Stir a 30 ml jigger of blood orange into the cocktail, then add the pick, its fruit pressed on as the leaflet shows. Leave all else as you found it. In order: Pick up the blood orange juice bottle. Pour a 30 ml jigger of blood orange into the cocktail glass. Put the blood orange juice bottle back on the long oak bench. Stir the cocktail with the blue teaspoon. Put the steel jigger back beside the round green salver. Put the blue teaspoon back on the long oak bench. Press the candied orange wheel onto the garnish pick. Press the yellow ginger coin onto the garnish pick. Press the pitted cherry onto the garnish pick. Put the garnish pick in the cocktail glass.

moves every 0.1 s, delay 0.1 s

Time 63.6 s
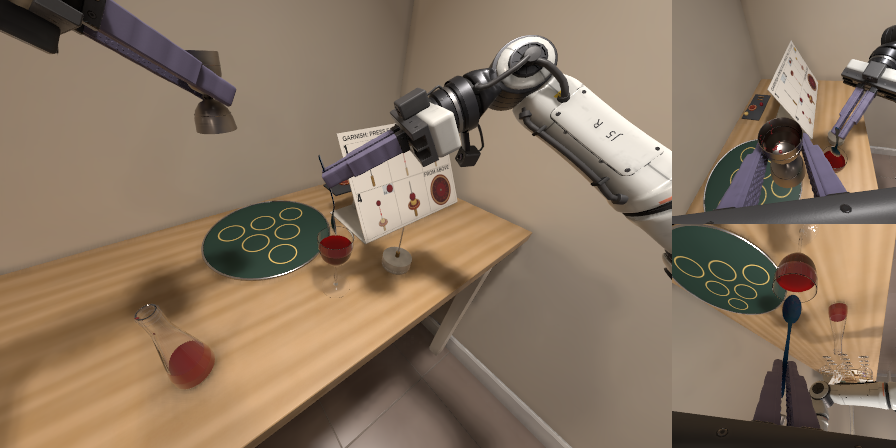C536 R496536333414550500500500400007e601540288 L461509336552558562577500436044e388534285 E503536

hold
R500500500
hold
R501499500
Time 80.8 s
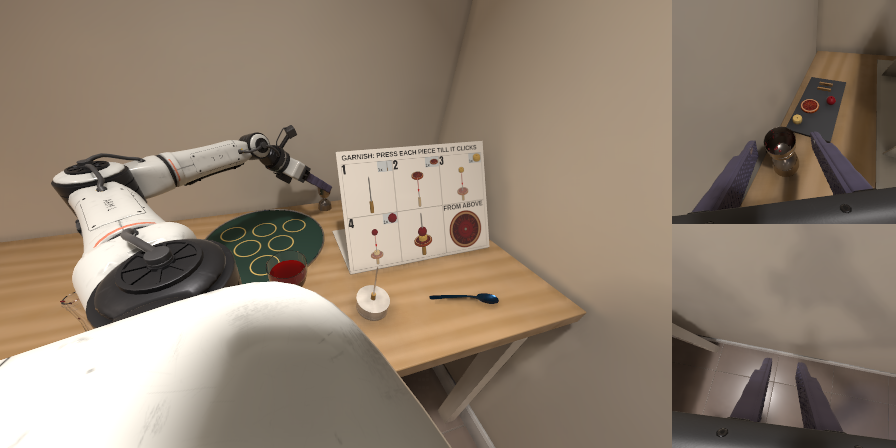C534 R628558206539591512531500405034e586525130 L491577431556566550566501425074e412538334 E563534

L541478513491500510500
L544499511492500510500
L544519509493500508500
L540532507495500507500
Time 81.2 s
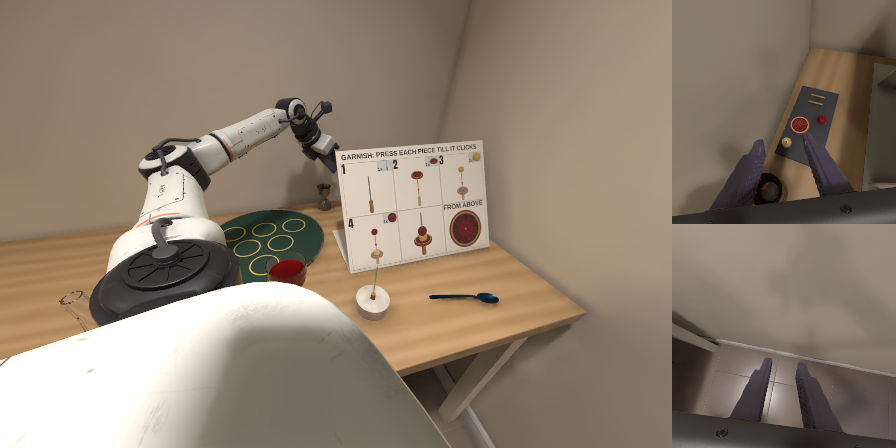C534 R628558206539591512531500405034e586525130 L509575435546579540566500425053e434538350 E563534

L534535505496500505500
L525530503497500504500
L516521502
L508510500500500501500
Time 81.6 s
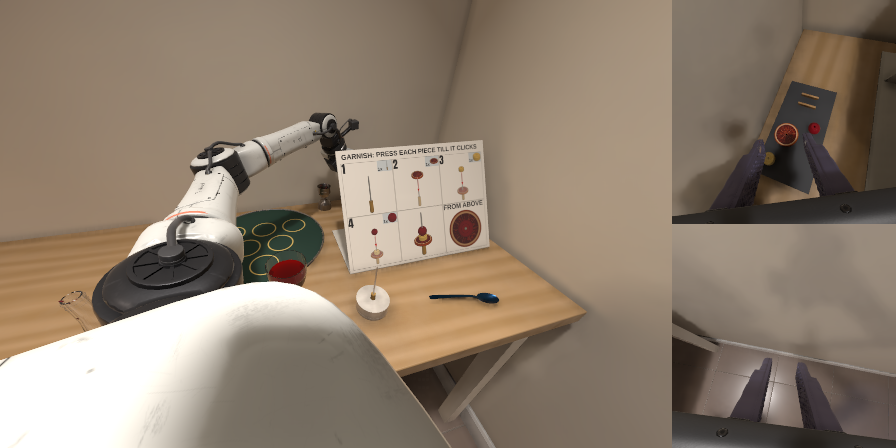C534 R628558206539591512531500405034e586525130 L521588437541584536566500425053e446541355 E563534

hold
L500500500
hold
L500501501
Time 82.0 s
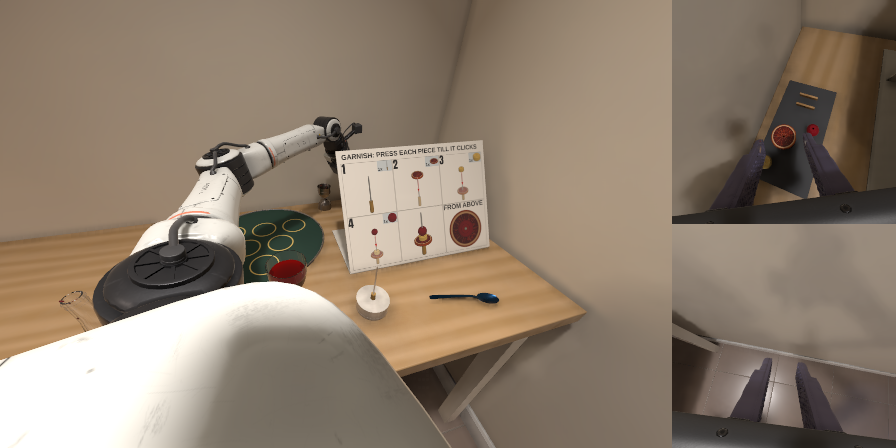C534 R628558206539591512531500405034e586525130 L521588437541584536566500425053e446541355 E563534

L503507504
L507514507
L508517508
L508516507
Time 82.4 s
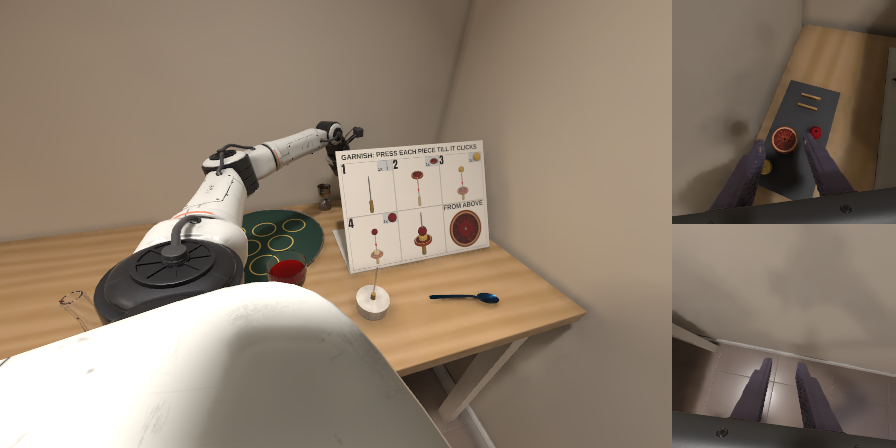C534 R628558206539591512531500405034e586525130 L523593439541584536566500424053e450542356 E563534

L507515507
L507514506
L506513506
L505511505
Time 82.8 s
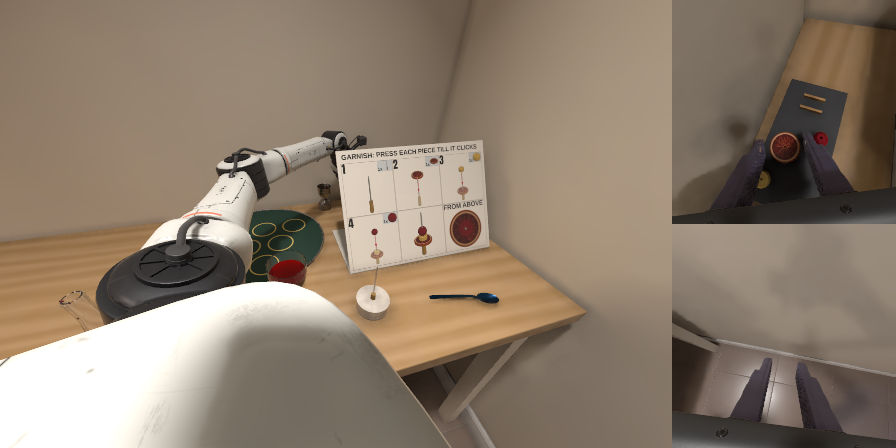C534 R628558206539591512531500405034e586525130 L526600442541584536565500424053e455545357 E563534

L503507503
hold
hold
L500499500500499500460
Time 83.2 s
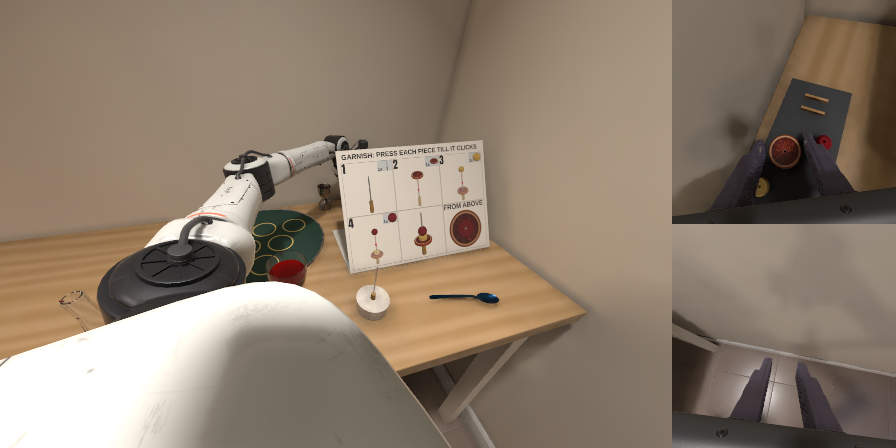C534 R628558206539591512531500405034e586525130 L527601443541584536566500424053e456545357 E563534

L500500500500499500460
L500500500500500500460
hold
L500500500500500500460
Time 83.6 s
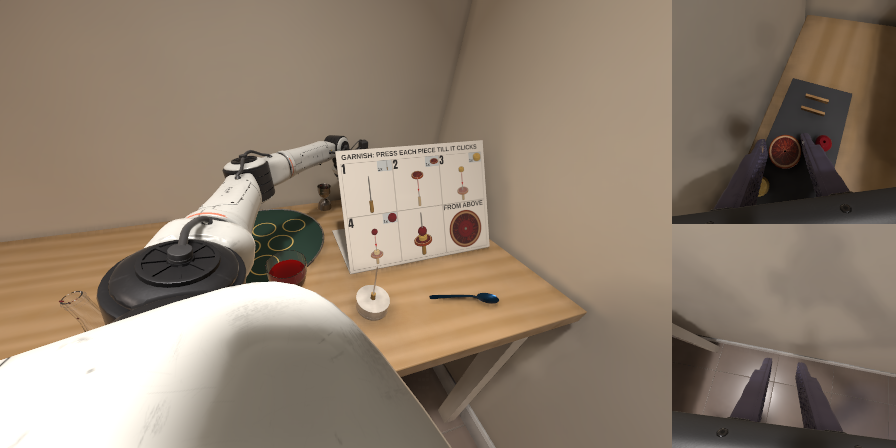C534 R628558206539591512531500405034e586525130 L527601443541584536566500425042e456545357 E563534

L500500500500500500490
L500500500500500500490
L500500500500500500490
hold
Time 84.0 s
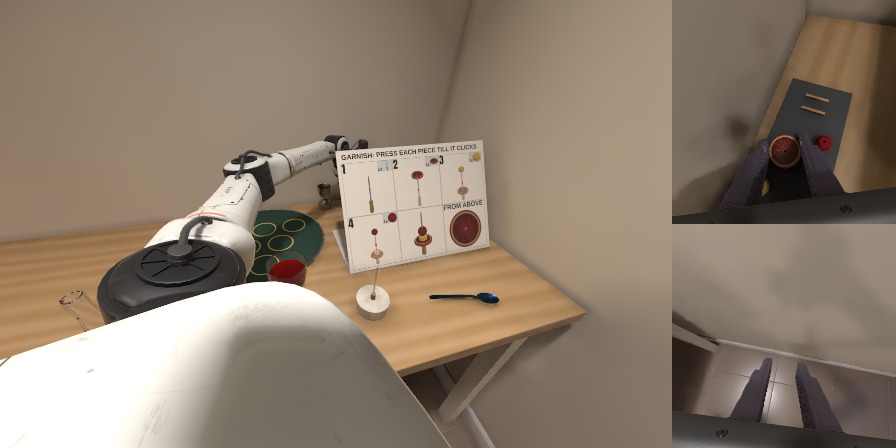C534 R628558206539591512531500405034e586525130 L527601443541584536566500425041e456545357 E563534

hold
hold
hold
L500488499
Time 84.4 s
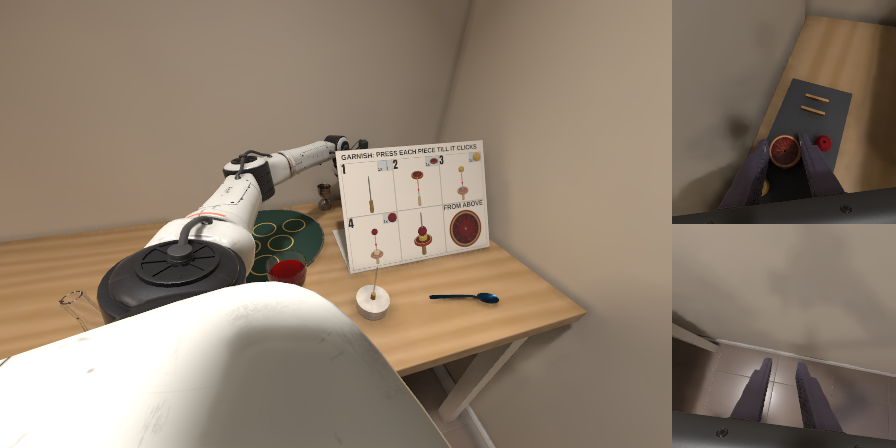C534 R628558206539591512531500405034e586525130 L527601443541584536566500425041e456545357 E563534

L500475498500502500500
L499461493500506500500
L499453488499511500500
L499449483499514500500
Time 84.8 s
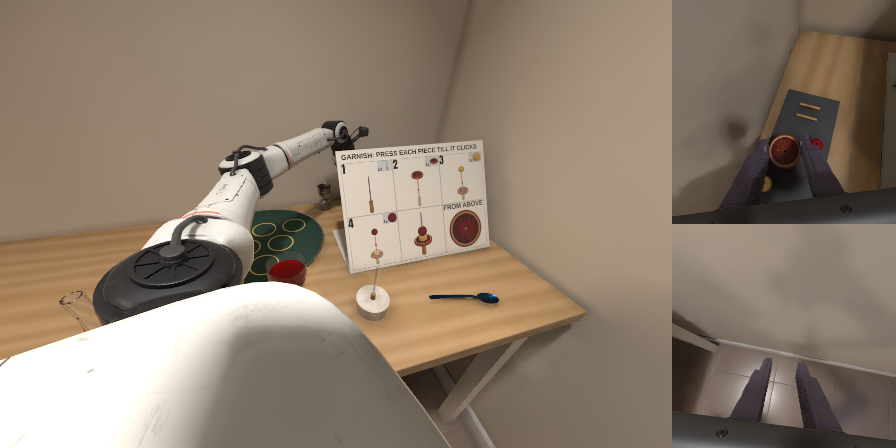C534 R628558206539591512531500405034e586525130 L527586440544584533559500419041e455542357 E563534

L500449481500516500500
L499449480500517500500
L500449480500517500500
L500449479500516500500
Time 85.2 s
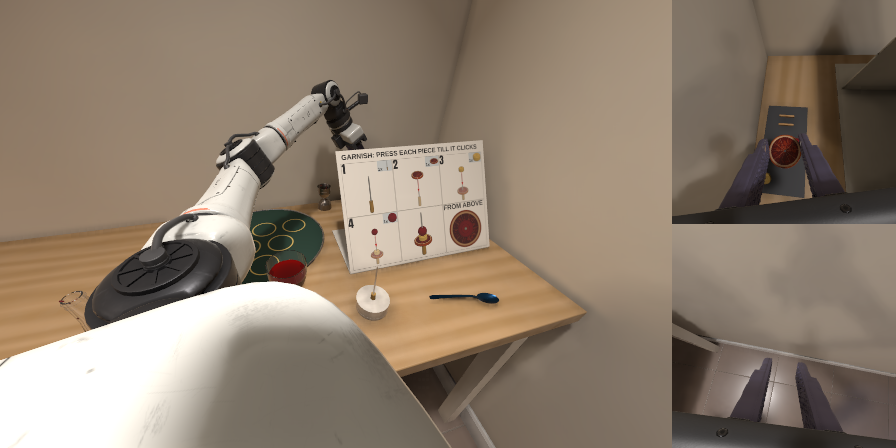C534 R628558206539591512531500405034e586525130 L526563432551583521538500407041e458536357 E563534

L501450476500515501500
L504452473500513501500e513476498
L508455470500511501500
L511460466499508500500
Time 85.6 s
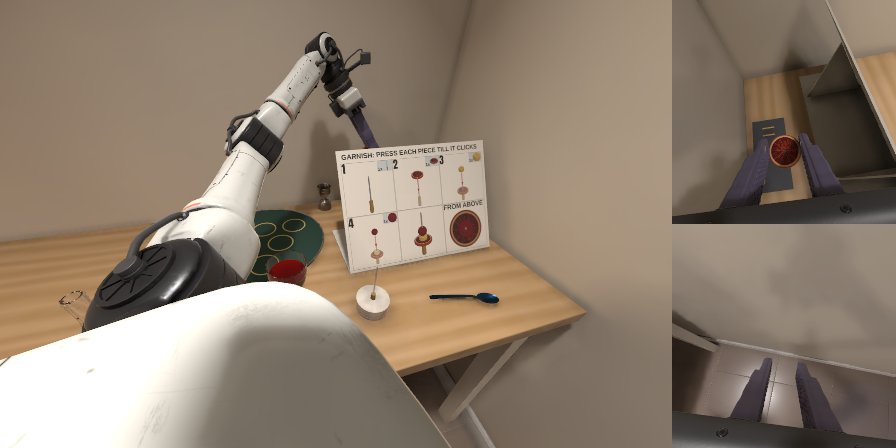C534 R628558206539591512531500405034e586525130 L528542420554584511518501402041e463526357 E563534

L515465461499505500500
L518472458
L521479455500499500500
L522489453499497500500
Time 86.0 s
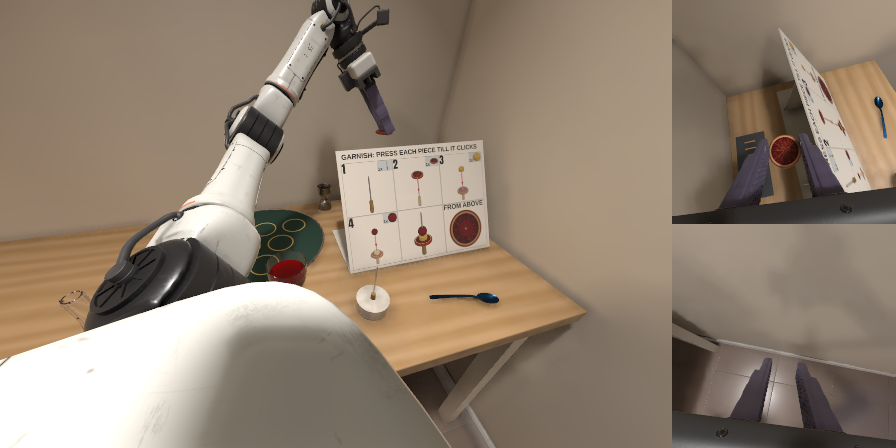C534 R628558206539591512531500405034e586525130 L536529402554584509515501401041e463525356 E563534

L519498451
L511508449499504499500
L502516448499510499500
L493523450499516500500
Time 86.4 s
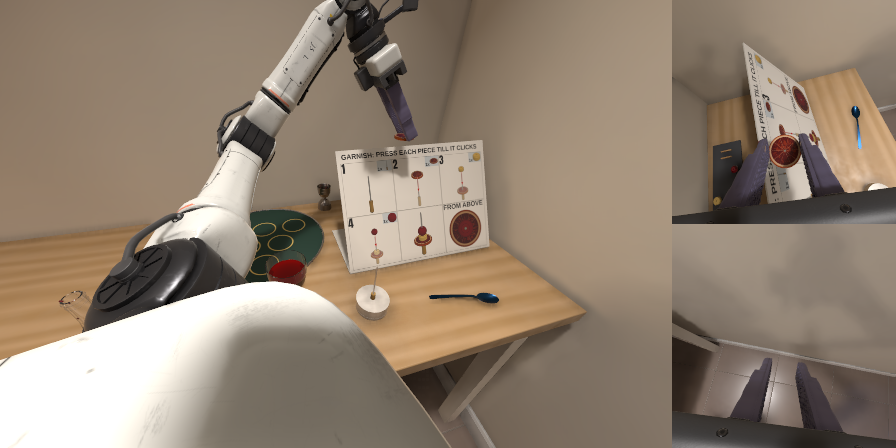C534 R628558206539591512531500405034e586525130 L541532380554584507511502401041e456530356 E563534

L487528453498520500500
L482531456498522500500
L478532459499523500500
L475533461499524500500
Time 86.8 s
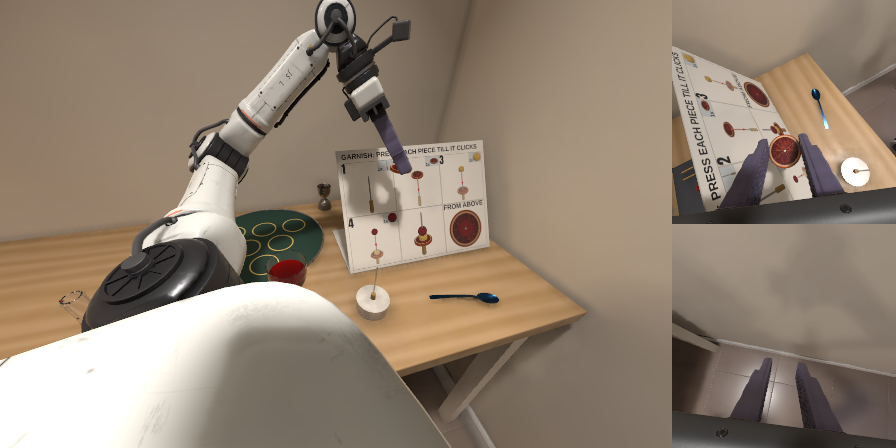C534 R628558206539591512531500405034e586525130 L533544361554584491480502402041e441536353 E563534

L473534463499525500500
L471534465499526500500
L469534466499526500500e472505485
L470533469499524501500e477505487
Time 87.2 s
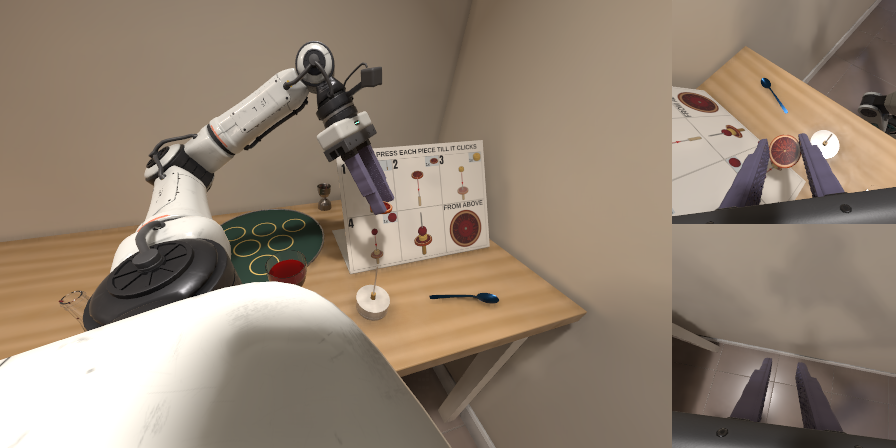C534 R628558206539591512531500405034e586525130 L521559345546584471445501416041e427539346 E563534

L474529473499522501500e482504489
L480522480499517500500e487502491
L486515487500511500500e491501494
L493508494500505500500e497500498
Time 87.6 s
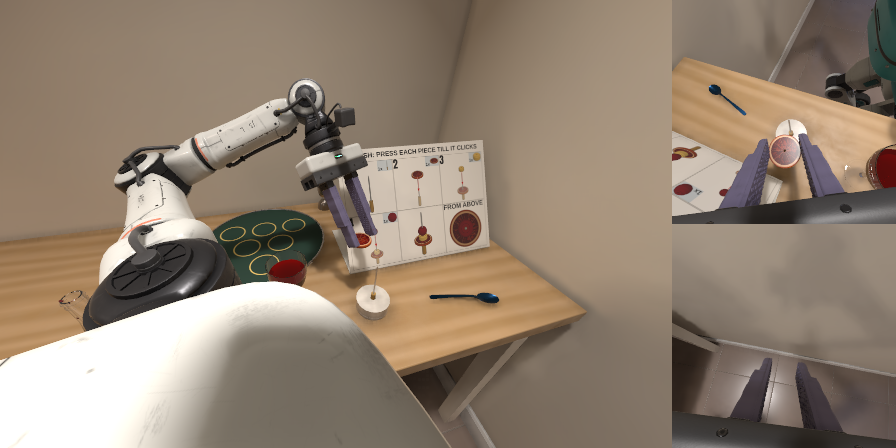C534 R628558206539591512531500405034e586525130 L512569336537584460426501433041e420540341 E563534

hold
hold
L500499500500500500500
L501499499
